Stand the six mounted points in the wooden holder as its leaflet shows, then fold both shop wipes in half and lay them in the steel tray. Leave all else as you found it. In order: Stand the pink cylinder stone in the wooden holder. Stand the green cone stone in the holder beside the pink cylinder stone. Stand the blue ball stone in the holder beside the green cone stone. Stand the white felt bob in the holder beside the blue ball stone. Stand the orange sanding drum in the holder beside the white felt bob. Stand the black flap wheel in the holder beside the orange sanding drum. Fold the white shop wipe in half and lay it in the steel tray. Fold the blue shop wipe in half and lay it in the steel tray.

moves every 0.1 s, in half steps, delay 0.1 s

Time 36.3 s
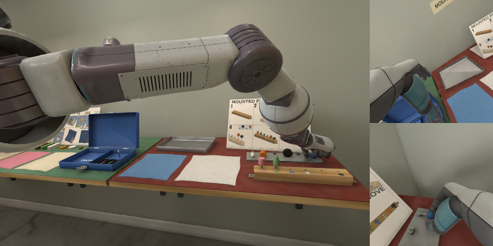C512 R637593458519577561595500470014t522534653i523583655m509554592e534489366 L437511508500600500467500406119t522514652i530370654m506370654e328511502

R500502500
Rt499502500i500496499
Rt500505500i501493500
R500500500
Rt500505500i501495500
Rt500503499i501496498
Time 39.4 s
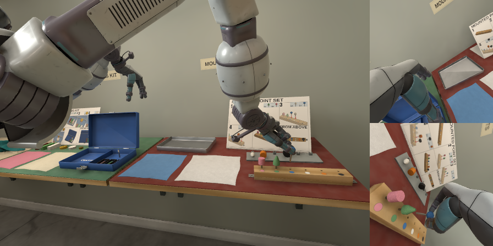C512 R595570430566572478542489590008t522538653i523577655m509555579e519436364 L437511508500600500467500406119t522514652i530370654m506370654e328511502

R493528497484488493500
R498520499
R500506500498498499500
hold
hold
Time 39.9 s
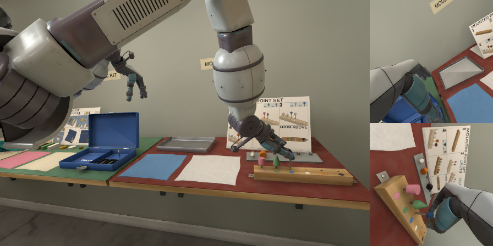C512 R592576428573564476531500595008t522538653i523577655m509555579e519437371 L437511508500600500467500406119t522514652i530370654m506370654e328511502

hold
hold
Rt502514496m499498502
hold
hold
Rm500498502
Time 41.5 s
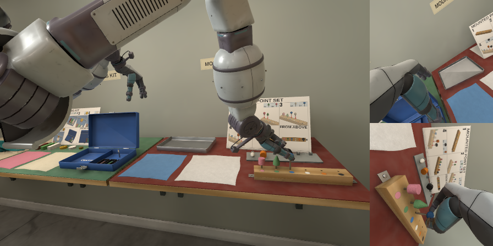C512 R592576428573564476531500595006t522538653i523577655m508552582e519437371 L437511508500600500467500406119t522514652i530370654m506370654e328511502

R504508502
R502506501503500499500
R499504502
hold
hold
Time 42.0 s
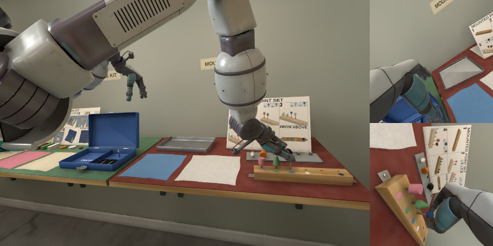C512 R593578428573564477531499595006t521538653i523577655m508552582e520439370 L437511508500600500467500406119t522514652i530370654m506370654e328511502

hold
R500506500
R500512500
R501516498e502510510
R501516498e502510510
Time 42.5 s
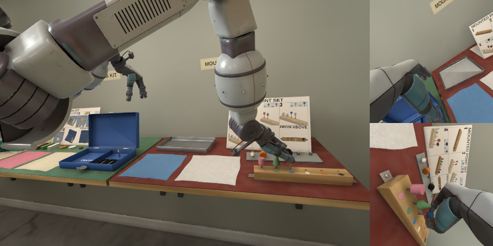C512 R593579428573564477531499595006t521538653i523577655m508552582e521441370 L437511508500600500467500406119t522514652i530370654m506370654e328511502

R500516500e505512504
R499512502e506512501
R500508500e504508502
Re501500498
hold
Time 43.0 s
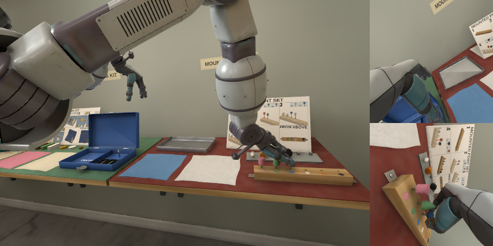C512 R593582428573564477531499595006t521538653i523577655m508552582e522443372 L437511508500600500467500406119t522514652i530370654m506370654e328511502

hold
Rt502510497i502489497m500499501
Rt501503499i501496499
Rt500499500i500501500m500501500
Rm500501499
hold
Rt500499500i499501500
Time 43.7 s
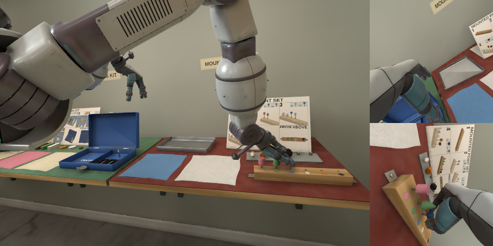C512 R593582428573564477531499595009t521536653i524579655m508552583e522443371 L437511508500600500467500406119t522514652i530370654m506370654e328511502

Rt500498500i499502500
Rt500497500
Rt500498500
Ri500501500m500500503
R500498500m500503506
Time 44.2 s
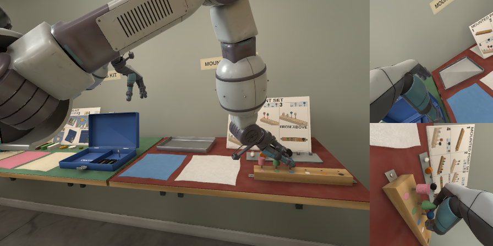C512 R593582428573564477531499595012t521534653i523581655m508552582e522443371 L437511508500600500467500406119t522514652i530370654m506370654e328511502

R500484500i500501500m500502506
R499466502502502501500m500501505
R497452507508508506500m500499504
R492448514517516510500m500500503e484464482
R486458526530524516500m500501503e493478473
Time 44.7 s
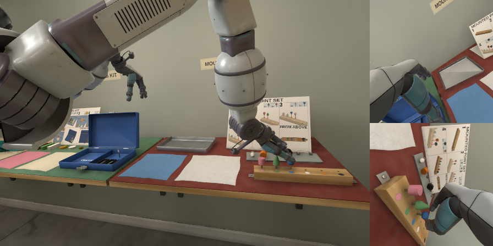C512 R593577429572566477534497594014t521534653i523583655m508553589e520439369 L437511508500600500467500406119t522514652i530370654m506370654e328511502

R483474538540532523500e508502462
R482488540546538525500m500501502e518520455
R482494540548538524500e523530454
R481500537548538524500
R482498540548538524500
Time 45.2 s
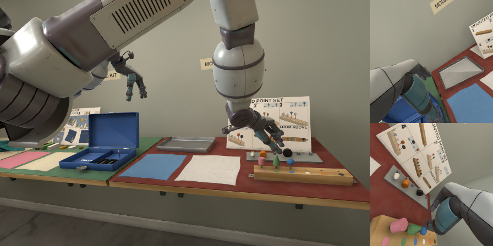C512 R587571438552585486562474574014t521534653i523583655m508554593e522440359 L437511508500600500467500406119t522514652i530370654m506370654e328511502

R479504537547536526500e529560456
R479508537546536525500e528564458
R479512537546536523500e528572462
R481516537548538524500e527576466
R479520537548538524500e523576478
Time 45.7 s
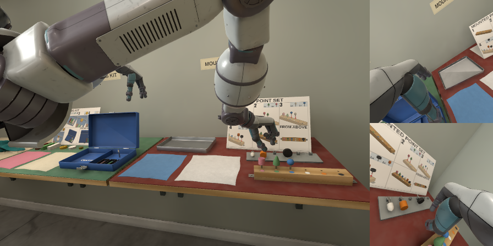C512 R581572450531594512588467534014t521534653i523583655m508554593e529455348 L437511508500600500467500406119t522514652i530370654m506370654e328511502

R477520536548536524500e518568489
R476524538548536524500
R474528537546536525500
R475528535544536524500
R478526534541532521500
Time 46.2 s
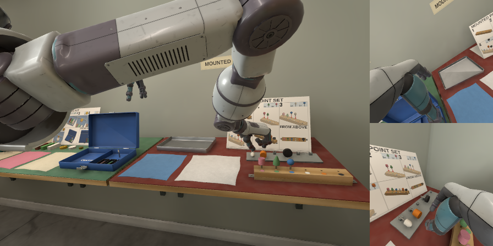C512 R575578461521587544598483488014t521534653i523583655m508554593e534472346 L437511508500600500467500406119t522514652i530370654m506370654e328511502

R484520526532524517500e505530513
R489512515520514509500e505532498
R496506505509508504500e505530489
R499502502504502502500
R500500500e502514490
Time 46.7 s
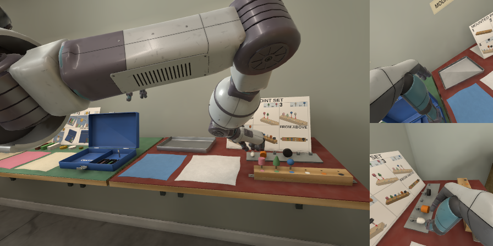C512 R571582468521577560594500467014t521534653i523583655m508554593e535480349 L437511508500600500467500406119t522514652i530370654m506370654e328511502

Re502512486
hold
hold
hold
hold
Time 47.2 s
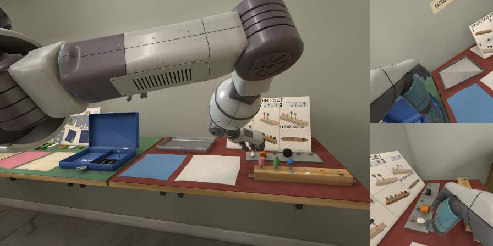C512 R571582468521577561595500467014t521534653i523583655m508554593e535482347 L437511508500600500467500406119t522514652i530370654m506370654e328511502

R503504512
R508512526
R511520543500498500500
R515530549
R514534542
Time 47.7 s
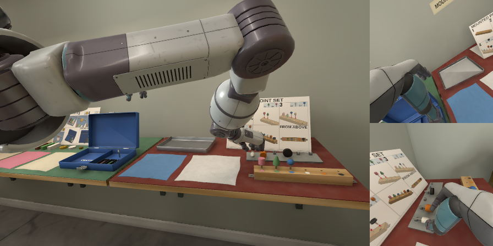C512 R573585474520576561595500468014t521534653i523583655m508554593e535481354 L437511508500600500467500406119t522514652i530370654m506370654e328511502

R509536528
R505532513
R500526504
R500516500
hold
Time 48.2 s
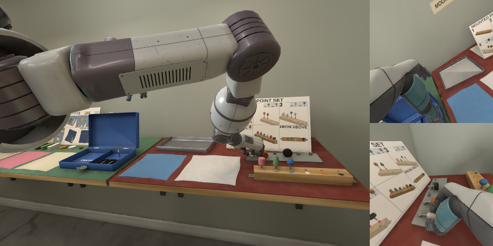C512 R575593479520577561595500468014t521534653i523582655m508554593e534483366 L437511508500600500467500406119t522514652i530370654m506370654e328511502

hold
Rt500501501i500497500
Rt500504501i501494500
hold
Rt499506500i501494500
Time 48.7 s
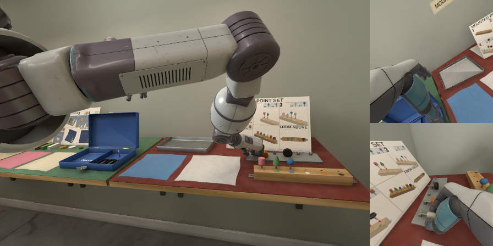C512 R575593479520576561595500468011t522535654i524579655m508554593e534483367 L437511508500600500467500406119t522514652i530370654m506370654e328511502

Rt499507499i500494500
Rt499507499i500494500
Rt499504499i500496499
Rt499508498i501491497m500500497
Rt500513496i502486495m500499496
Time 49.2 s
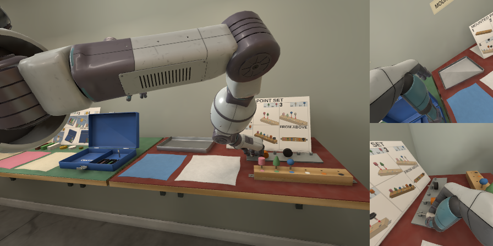C512 R575593479520576561595500468005t523539654i524575656m508554593e534483367 L437511508500600500467500406119t522514652i530370654m506370654e328511502

Rt500515495i503485494
R500498500t500516495i503484495m500500496
R500486500496496498500m500500496
R503470499493494497500t501513496i502486496m500500496
R506446492484488491500t501509498i501490497m500500496
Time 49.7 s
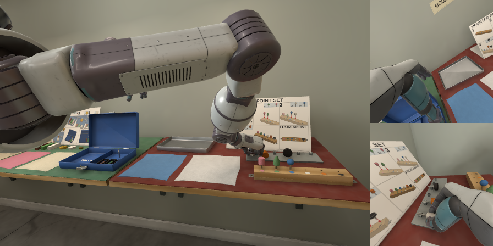C512 R575592479520577560595499470003t521540653i524574655m508554586e534482366 L437511508500600500467500406119t522514652i530370654m506370654e328511502

R514432480475480487500t502507499i501492498m500500496
R523436464464470482500m500500496
R531452451457466478500t502508498i501492498m500501497
R535466443454464475500t502509497
R535472443454462475500t502511497i501490497m500501498
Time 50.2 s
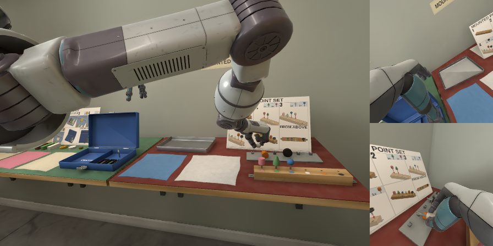C512 R580578470521589540598479496004t521540654i524574656m508555581e534475354 L437511508501600500467500406119t522514652i530370654m506370654e328511502

R535476441454464475500t502512497i501488496
R536478440454464475500t502513497i502487496m500501498e495476454
R534482439454464477500t502514496i502486495e492470464
R534482441454464477500t503516496i503485495e490462469
R534486439453464474500e488454479
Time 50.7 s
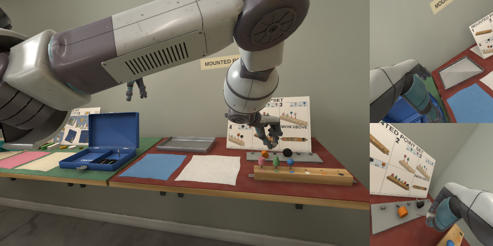C512 R590572452532594509585467540004t521540653i524574655m508556579e533469341 L437511508500600500467500406119t522514652i530370654m506370654e328511502

R534486439453464474500i502485495e483438494
R533490438454464477500e481434509
R532494440454464477500e478432519
R531498442454464477500
R528504444454464477500t502513496i502487496
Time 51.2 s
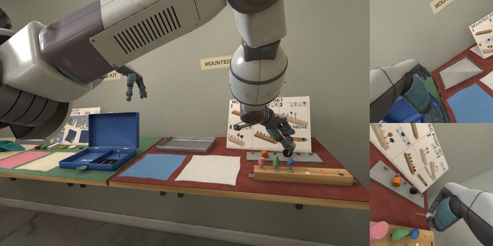C512 R599569435554583485558477578004t522540654i524574655m508556578e528454340 L437511508500600500467500406119t522514652i530370654m506370654e328511502

R524514452457466478500t502509497i501491497
R519526463461470480500t502508498i501492498e495486531
R511532476472480485500e500500529
R503528493484490491500t502508498i501492498m500500501e503508521
R500518500495496498500e504508511
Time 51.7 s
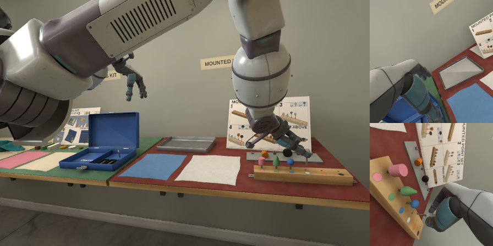C512 R604574424572565476533499594005t522540654i524574656m508556578e526448346 L437511508500600500467500406119t522514652i530370654m506370654e328511502

hold
hold
R498500499
hold
hold
hold
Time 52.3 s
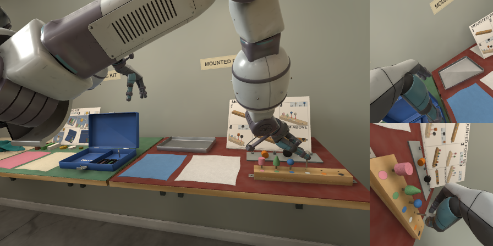C512 R604575424572565476532500595005t522540654i524574656m508556579e527449347 L437511508500600500467500406119t522514652i530370654m506370654e328511502

R499498502
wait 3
Rm499498501
hold
hold
Rm500498501
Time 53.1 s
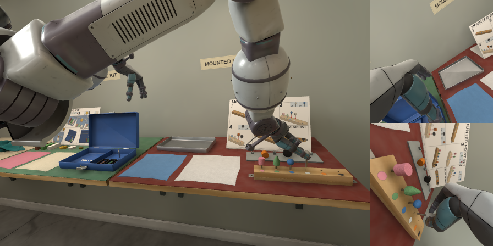C512 R604575424572565476532500595004t522540654i524574656m508554581e527448348 L437511508500600500467500406119t522514652i530370654m506370654e328511502

hold
Rm500498501
Rm500498502
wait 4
R501500498
hold
hold
hold
R495506502497500501500
R492510503494500504500
R497510503
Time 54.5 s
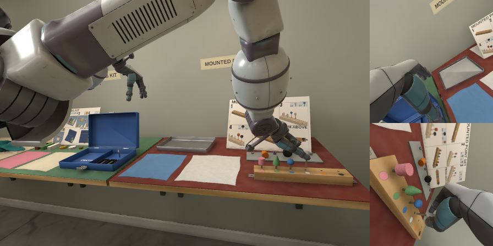C512 R604576424572565475532501595002t522540654i524574656m508551583e527448348 L437511508500600500467500406119t522514652i530370654m506370654e328511502

R503508503
R504508500
R504506500
R503506499
R500506500
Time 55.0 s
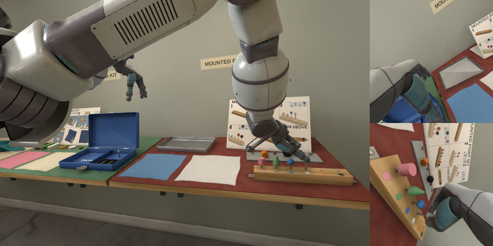C512 R604578425571565474532503595002t522540654i524574656m508551583e527449350 L437511508500600500467500406119t522514652i530370654m506370654e328511502

hold
hold
hold
R500506500
R500512500
R500516500
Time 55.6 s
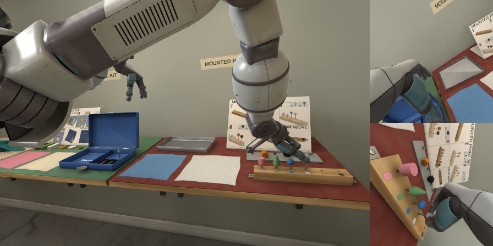C512 R604578425571565474532503595002t522540654i524574656m508551583e527450350 L437511508500600500467500406119t522514652i530370654m506370654e328511502

R500516500
R500514500
R500512500
hold
hold
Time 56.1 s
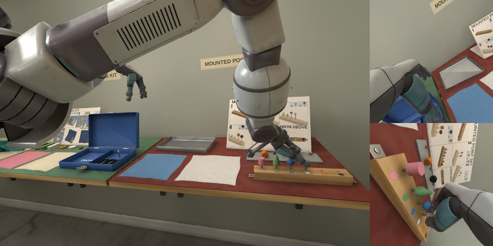C512 R604583425571565474532503595002t523540654i524574656m508551583e529454350 L437511508500600500467500406119t522514652i530370654m506370654e328511502

hold
Rt501504499i501496499m500499501
Rt499500500i500499500m500500501
Rt500499500i500501500m500501500
Rm500501499
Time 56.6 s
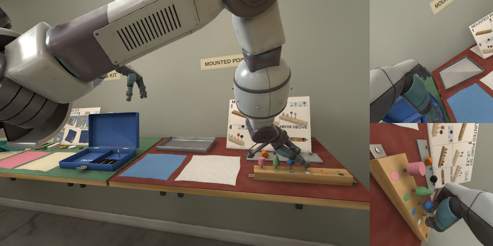C512 R604583425571565474532503595003t522539654i524575656m508550583e529454350 L437511508500600500467500406119t522514652i530370654m506370654e328511502

Rt501499500i500501500
Ri500501500
Rt500495500i499505500m500500501
Rt500493499i499509499m500500503
Rt499493499m501502507
Rt499497499i499505499
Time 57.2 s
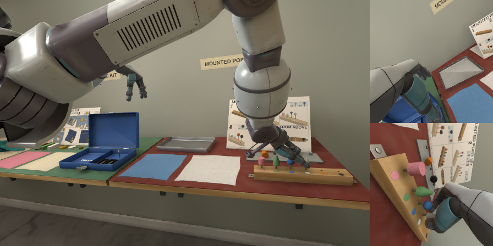C512 R604583425571565474532503595011t522534654i523580656m508551584e529454350 L437511508500600500467500406119t522514652i530370654m506370654e328511502

Rt499500500m500501504
Rm500500503
R500492500i500499500m500501503
R500476500m500501502e490476502
R498460505505504502500m500501502e487466500
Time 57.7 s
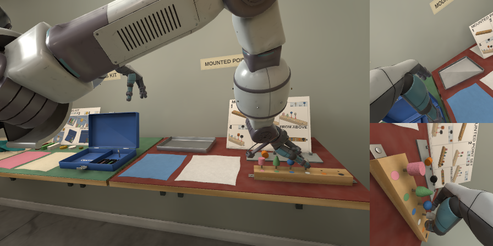C512 R604582424571565474532503595017t522532653i523585655m509553591e529454350 L437511508500600500467500406119t522514652i530370654m506370654e328511502

R492446512515510507500m500501501e484462491
R488448521525520513500e491476481
R485468528536530518500e503504470
R483484536545538523500e510528463
R483494536548540524500e515542458
